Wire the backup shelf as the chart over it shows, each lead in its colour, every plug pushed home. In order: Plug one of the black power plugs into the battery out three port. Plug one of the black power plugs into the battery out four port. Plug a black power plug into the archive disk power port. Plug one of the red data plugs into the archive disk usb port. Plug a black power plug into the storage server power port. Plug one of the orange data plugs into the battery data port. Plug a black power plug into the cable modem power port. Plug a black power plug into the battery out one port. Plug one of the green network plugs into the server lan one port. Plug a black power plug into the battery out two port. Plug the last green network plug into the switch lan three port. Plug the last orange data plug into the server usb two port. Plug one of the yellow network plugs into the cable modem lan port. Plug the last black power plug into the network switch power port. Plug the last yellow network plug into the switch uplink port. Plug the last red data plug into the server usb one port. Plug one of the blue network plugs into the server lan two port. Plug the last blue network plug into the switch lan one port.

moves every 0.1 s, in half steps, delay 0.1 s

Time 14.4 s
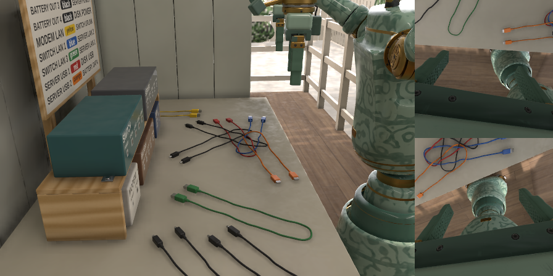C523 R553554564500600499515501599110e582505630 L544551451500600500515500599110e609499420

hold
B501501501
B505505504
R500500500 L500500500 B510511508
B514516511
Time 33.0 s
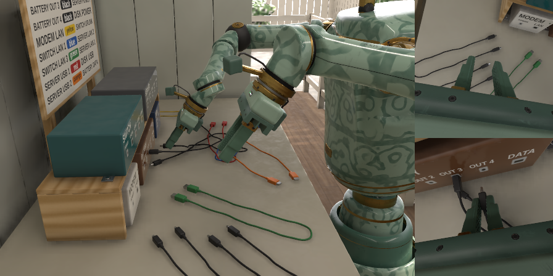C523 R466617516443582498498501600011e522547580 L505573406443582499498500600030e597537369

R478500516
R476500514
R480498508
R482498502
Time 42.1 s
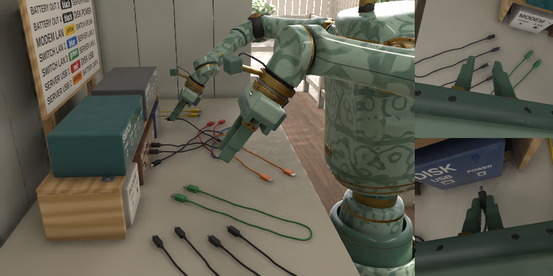C523 R462618577443582499498501600011e543544622 L504573406443582499498500600030e597537369

R482500502
R484500500
R486498500
R486498500
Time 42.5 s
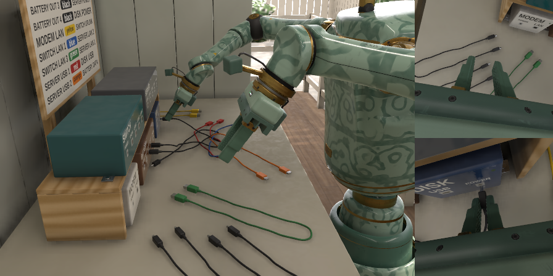C523 R458618577443582499498501600011e541544620 L505573406443582499498500600030e597537369

hold
hold
R492500502
hold
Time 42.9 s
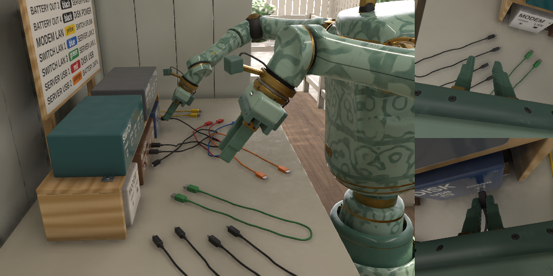C523 R458618577444583498498501600011e541544619 L505573406443582499498500600030e597537369

hold
R488500502
R480500500
R476500500
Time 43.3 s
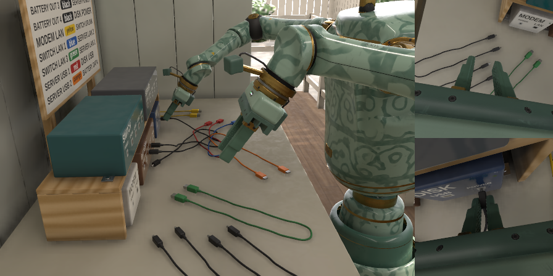C523 R457617577444583498498501600011e540544619 L505573406443582499498500600030e597537369

R474500502
hold
R482500502
hold
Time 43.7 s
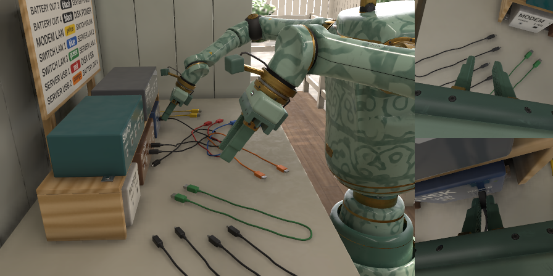C523 R456617577445583498498501600011e540544618 L505573406443582499498500600030e597537369

hold
hold
R492500502
R500498502500500504512
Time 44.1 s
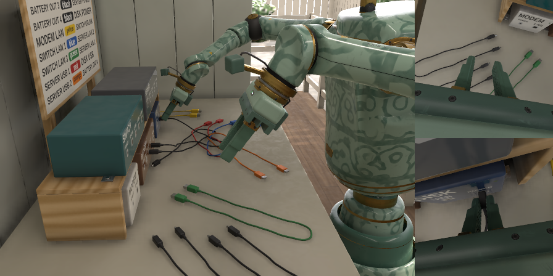C523 R456617577445583499498501600011e540544618 L505573406443582499498500600030e598537369

R500498500
R502500500
hold
R504496500
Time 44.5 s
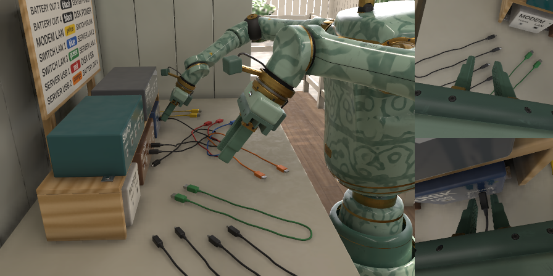C523 R456617577443582498498501600023e540544619 L505573406443582499498500600030e597537369

R518482500
R538466501
R566456501502506502500
R582460503502516504500
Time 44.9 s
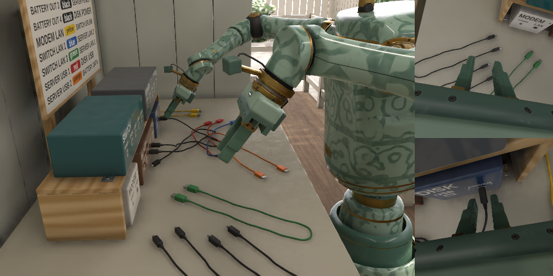C523 R461613577443582499499501600023e545541623 L504573406443582499498500600030e597537369

R568474507502536504500
R542488511500554500503
R524498510500562498500
R520500512500564500500
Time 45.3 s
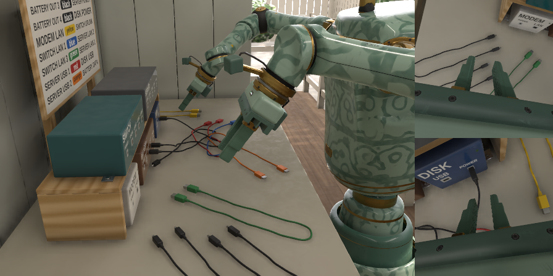C523 R474608579444581516527500596023e545538623 L505573406443582499498500600030e598537369

R520500512500566500500
R520500512500566498504
R520500510500564498500
R522500510502564498500
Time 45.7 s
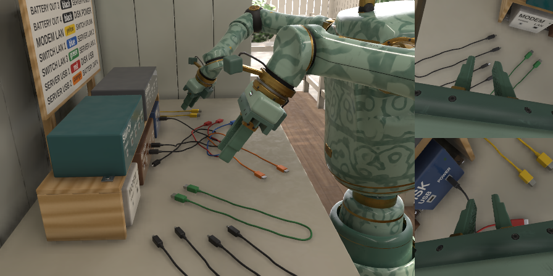C523 R478608581457581539568500574027e538536614 L505573406443582499498500600030e597537370

R524500508502564500500
R524500508500564500500
R524500508500564500500
R524500506500564498503
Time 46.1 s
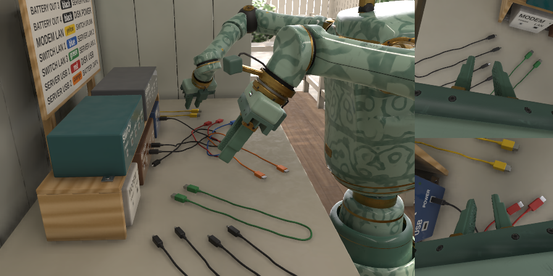C523 R482608583479581555594500535027e533536606 L505573406443582499498500600030e597537369

R524500504500564498500
R524498504500564500500
R524498502500562500500
R524500502500562498500
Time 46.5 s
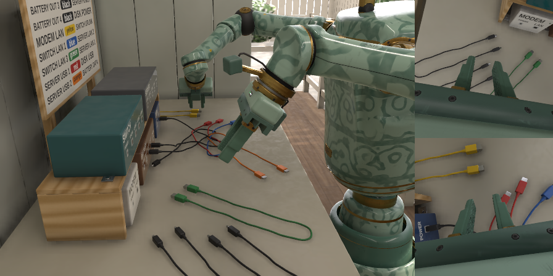C523 R487608584507581558599500488030e530538601 L505573406443582499498500600030e597537369

R524500500500562498500
R524500500500564500500
R522502500500562500503
R520508498500556500500
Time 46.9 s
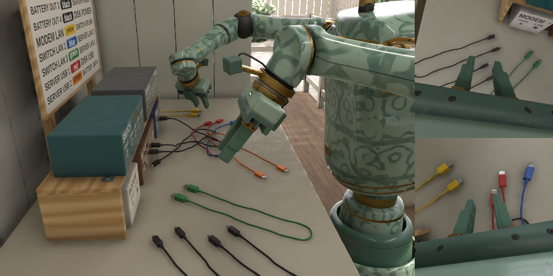C523 R493608584535581547580500440030e528541599 L505573406443582499498500600030e597537369

R512522498500538500500
R508532500500518500500
R504524500500506500500
hold
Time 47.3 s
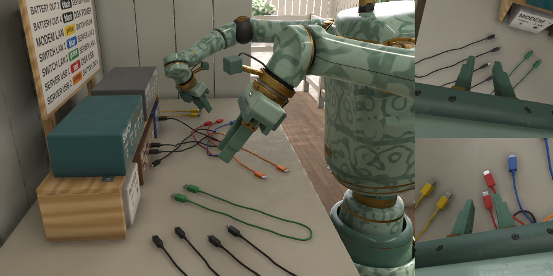C523 R494613583543581540568500427033e528546599 L504573406443582499498500600030e597537369

R500500500
hold
R500502500500498500500
R504520500500492502500e502518506
R506538500498484502500e504530508
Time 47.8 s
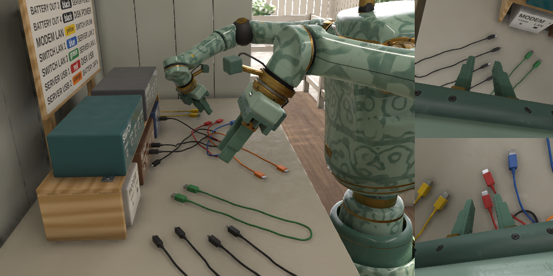C523 R494615583542581541570500428033e528547599 L505573406443582499498500600030e597537369

R504546502498486502500
R502540500500490502500
R502528498500496502500
R500516500
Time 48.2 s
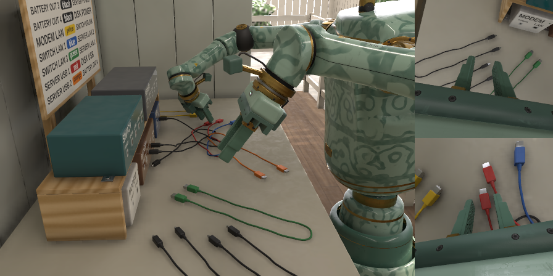C523 R495624583538582543575500434033e529552600 L504573406443582499498500600030e598537369

R500512502
R500510500
hold
R500510502500500500467
